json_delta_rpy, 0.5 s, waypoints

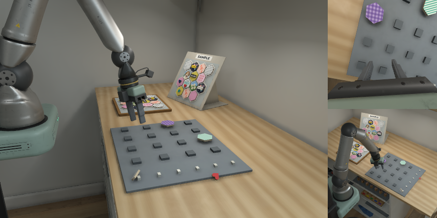R 427 -63 895, 17 -8 -98, 38 -91 15, 50. Camera 264 -940 1230, 27 91 -32, 96 -29 0

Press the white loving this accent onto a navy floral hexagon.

{"arm": {"position": {"x": -54.0, "y": -184.5, "z": -0.6}, "rotation": {"roll": 6.2, "pitch": -6.9, "yaw": -33.0}}}
